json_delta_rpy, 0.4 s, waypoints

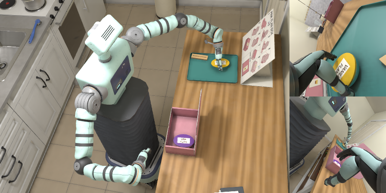R 362 -321 1052, -2 25 -97, -8 96 26, 69, tips 12 -2 104, 18 80 106, 3 80 105. L 463 543 891, 22 8 -97, -38 93 -1, 81, tips 13 18 99, 18 -95 102, 4 -96 101. Base. Camera 802 -784 2454, -36 47 -81, 88 45 -13

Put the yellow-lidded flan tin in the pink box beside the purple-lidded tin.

{"right": {"position": {"x": -0.7, "y": -0.5, "z": 0.0}, "rotation": {"roll": 0.1, "pitch": -0.1, "yaw": 0.0}, "thumb": {"thumb_x": 0.1, "thumb_y": -0.1, "thumb_z": 0.0}, "index": {"index_x": 0.0, "index_y": 0.5, "index_z": 0.0}, "middle": {"middle_x": 0.0, "middle_y": 0.2, "middle_z": 0.0}}, "left": {"position": {"x": -0.8, "y": 0.3, "z": -11.3}, "rotation": {"roll": 0.2, "pitch": -0.1, "yaw": 0.1}, "thumb": {"thumb_x": -0.1, "thumb_y": 0.2, "thumb_z": -0.1}, "index": {"index_x": 0.8, "index_y": -3.5, "index_z": -1.9}, "middle": {"middle_x": 0.0, "middle_y": 0.0, "middle_z": -0.1}}, "base": {"forward": 0.0, "left": 0.1, "turn_left": 0.0}}
